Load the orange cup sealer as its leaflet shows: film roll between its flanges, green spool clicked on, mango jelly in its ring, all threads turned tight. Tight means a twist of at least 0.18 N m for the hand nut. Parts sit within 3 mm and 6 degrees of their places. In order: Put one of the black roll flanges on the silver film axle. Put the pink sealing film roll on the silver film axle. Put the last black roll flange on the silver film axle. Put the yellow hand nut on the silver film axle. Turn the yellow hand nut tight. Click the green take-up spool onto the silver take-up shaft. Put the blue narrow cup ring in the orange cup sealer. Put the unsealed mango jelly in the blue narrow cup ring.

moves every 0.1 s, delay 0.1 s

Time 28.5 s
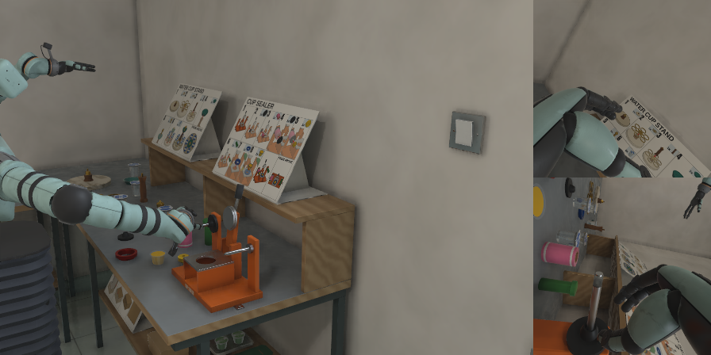C516 R451640618553547571439462570034t512516604i518562605m503562605e393596528 L338535744599515507507496400081t513510603i518411604m503411605e237567738

R498494505501501502500t500495500i500506500m500506500
R498489513501503505500t500489500i500511500m500512500
R496482525502505508500t500484500i500516500m500516500
R494477534503506511500t500484500i500515500m500515500
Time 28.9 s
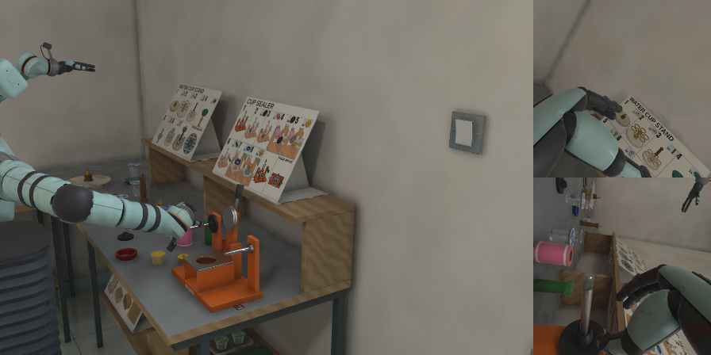C516 R450636624552550569445457572054t512506605i518573606m503573605e394595530 L337535744599515507507497400081t513510603i518411604m503411605e237567738

R492476538503507514500
R490477539503508515500
R488481537503508516500
R487485535502507516500
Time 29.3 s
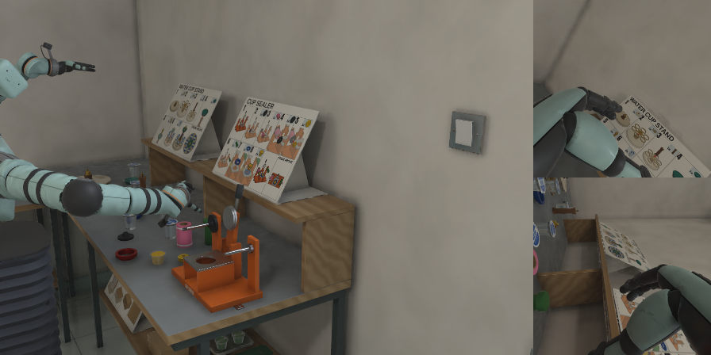C516 R446627641547559565466444575074t512496605i518583605m503582605e398594535 L337535744599515507507496400081t513510603i518411604m503411605e237567738

R486488534502507516500
R485491532502507516500
R484493529503507516500
R483495526503507516500
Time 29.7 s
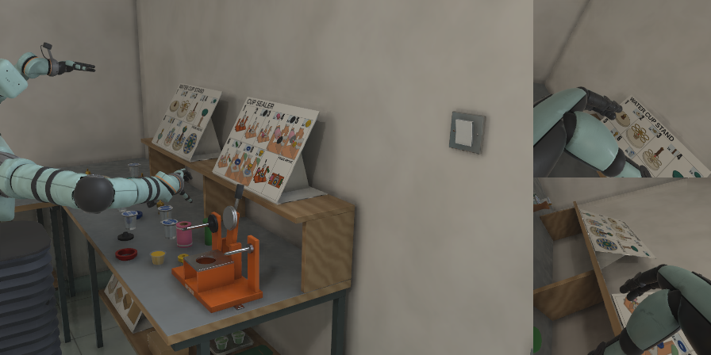C516 R439624656538568562490436576075t512496605i518583605m503583605e402595543 L337535744599515507507496400081t513510603i518411604m503411605e237567738

R484497523502506516500
R485497521502506516500
R485498519502507516500
R487499516502508516500
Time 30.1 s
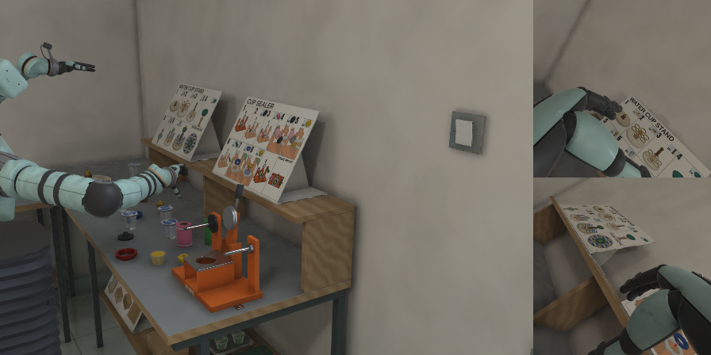C516 R431624665526575561514435575075t512496605i518583605m503583605e404601549 L337535744599515507507496400081t513510603i518411604m503411605e237567738

R489499512503508516500
R490500510503508515500
R492501508503508515500
R493501506503509515500
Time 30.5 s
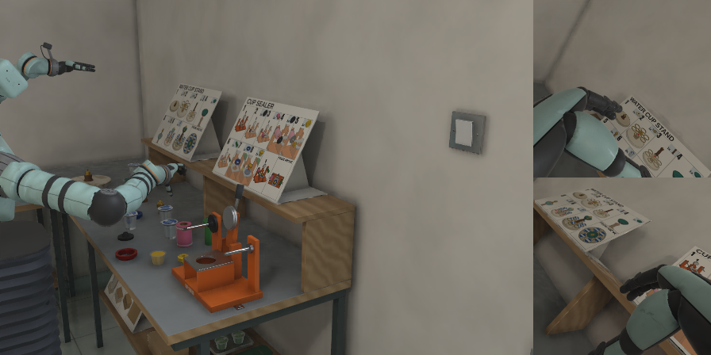C516 R427625671513578561542440568075t512496605i518583605m503583605e404608554 L337535744599515507507496400081t513510603i518411604m503411605e237568738

R495503504503510515500
R497505502503510514500
R498506500503511513500
R499507499503511513500
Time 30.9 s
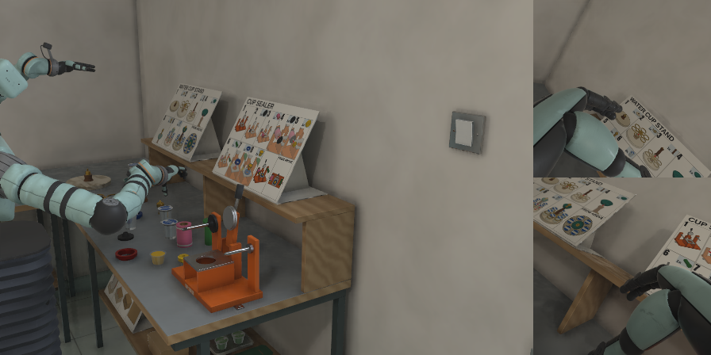C516 R425628672505578562565450558075t512496605i518583605m503582605e403616557 L337535744599515507507496400081t513510603i518411604m503411605e237568738

R500509497503511513500
R501510496503512513500
R501512495503512513500
R502514493504512513500
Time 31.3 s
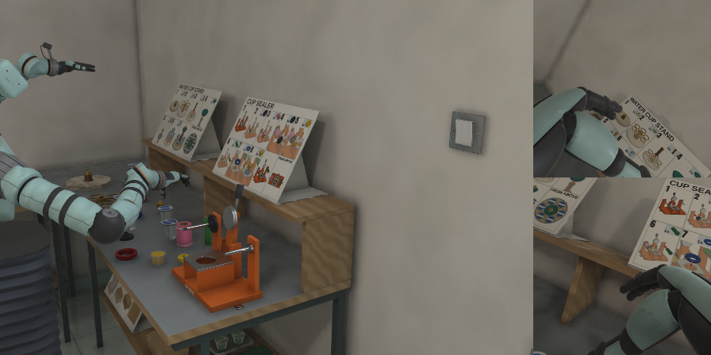C516 R426633670500576565583463542075t512496605i518583605m503583605e400623559 L337535744599515507507496400081t513510603i518411604m503411605e237568738

R503515492504513512500
R503517491503513511500
R503519490503513511500
R503520490504513512500
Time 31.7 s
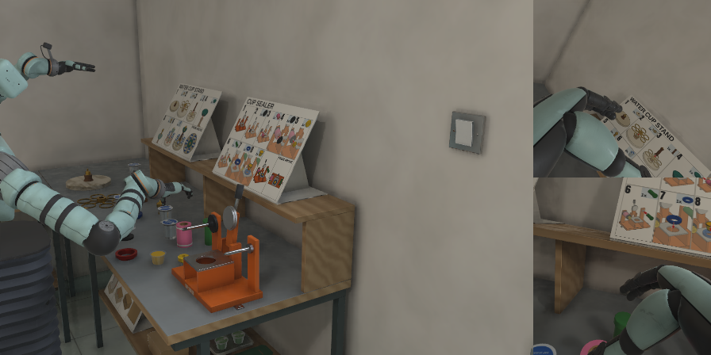C516 R427641667500573568594477526075t512496605i518583605m503582605e396632559 L337535744599515507507496400081t513510603i518411604m503411605e237568738

R503521489504513511500
R503523488503514510500
R503523487503513510500
R503522488503512509500
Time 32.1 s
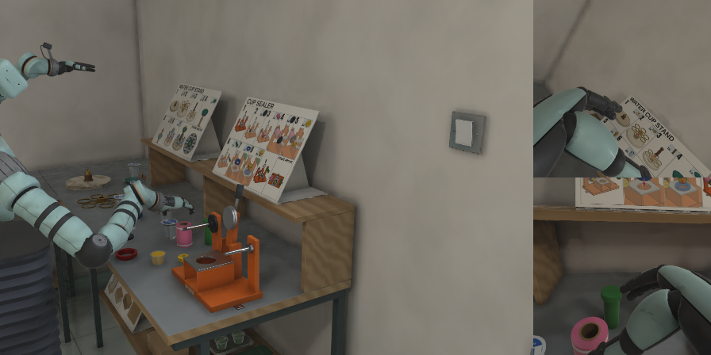C516 R430652661502569572600494503075t512496605i518583605m503582605e390640558 L337535744599515507507496400081t513510603i518411604m503411605e237568738

R502516491502509507500e492509500
R501510494501506504500e496504500
R500504497500503502500
hold
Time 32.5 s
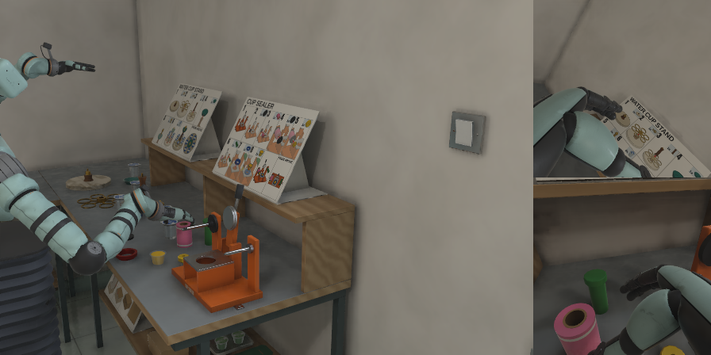C516 R430657660504569573600500495075t512496605i518583605m503582605e387643558 L337535744599515507507496400081t513510603i518411604m503411605e237567738

hold
R500501502
R500504505
R501509510
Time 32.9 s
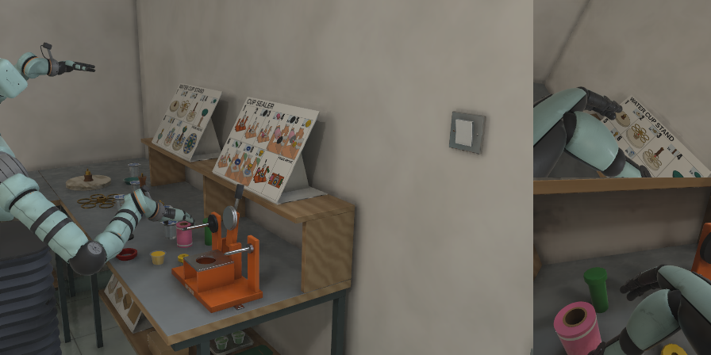C516 R430658661504569572600500495075t512496605i518583605m503583605e387644559 L337535744599515507507496400081t513510603i518411604m503411605e237567738

R501513514
R501515517
R502516518
R502515517
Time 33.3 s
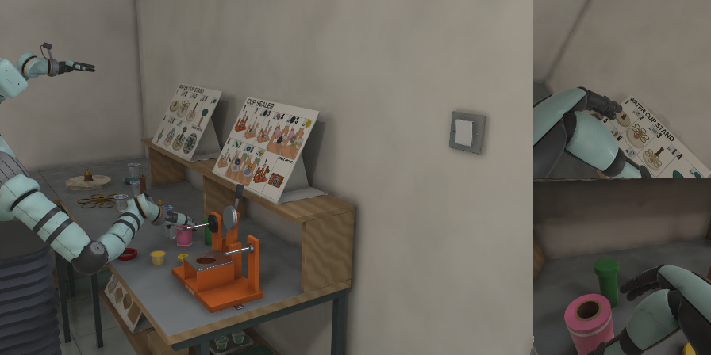C516 R431665669503569572600500495075t512496605i518583605m503583605e386646567 L337535744599515507507496400081t513510603i518411604m503411605e237567738

R500513515
R500510511
R500507507
R500504504
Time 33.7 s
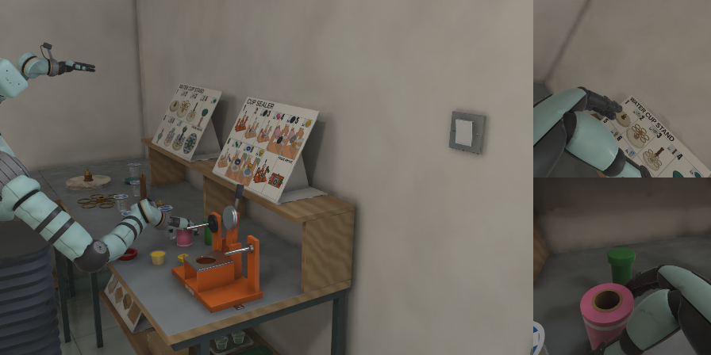C516 R431671674504569572600500495075t512496605i518583605m503583605e385648573 L337535744599515507507496400081t513510603i518411604m503411605e237567738

R500501502
R500500500
R500499499501500500500
hold
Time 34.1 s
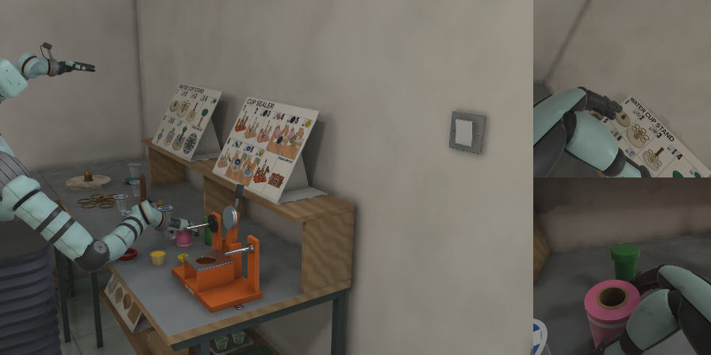C516 R432671675504568573600500495075t512496605i518583605m503583605e384648573 L337535744599514507507496400081t513510603i518411604m503411605e237567738

Rt500503500i500498500m500497500
Rt500505500i500495500m500495500
Rm500495500
Rt500504500i500496500m500495500
Rt500504500i500496500m500495500
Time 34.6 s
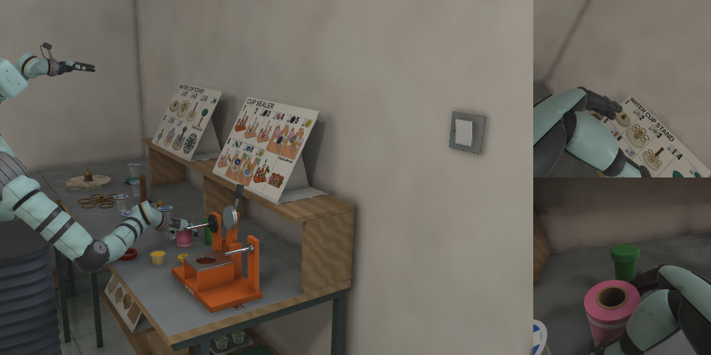C516 R432671675504568573600500495063t513501605i518577605m503576605e384648573 L337535744599514507507496400081t513510603i518411604m503411605e237567738

Rt500504500i500496500m500495500
Rt500504500i500496500m500495500
Rt500504500i500496500m500495500
Rt500504500i500496500m500495500
